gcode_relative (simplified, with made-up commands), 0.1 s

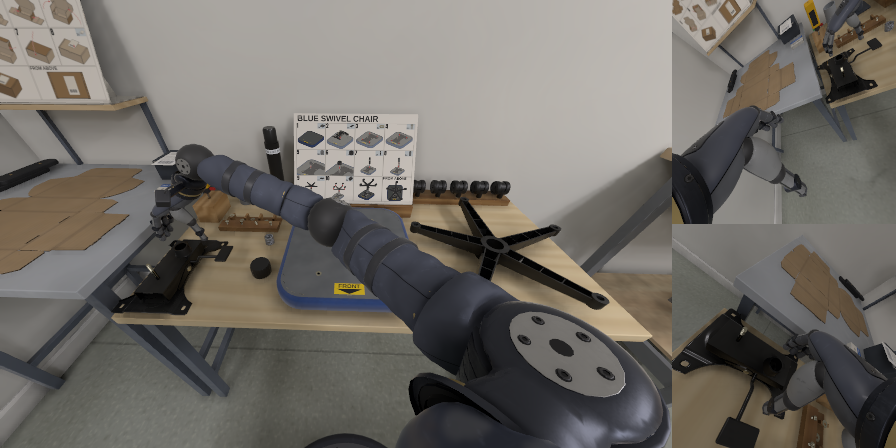R 703 7 111, 0 0 -100, 63 78 0, 90, tips 15 -6 124, 21 100 125, 4 99 125, -12 100 122, -28 100 105. L 512 386 275, 0 0 -100, -94 34 0, 96, tips 15 12 123, 21 -106 124, 4 -106 125, -13 -107 122, -28 -104 102. Base. Head -37 39. Camera 119 -51 496, 63 -47 -62, -60 -80 0

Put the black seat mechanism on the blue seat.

T1 G91 G1 X-0.4 Y4.2 Z3.6 A0.0 B0.0 C0.0 S90.3
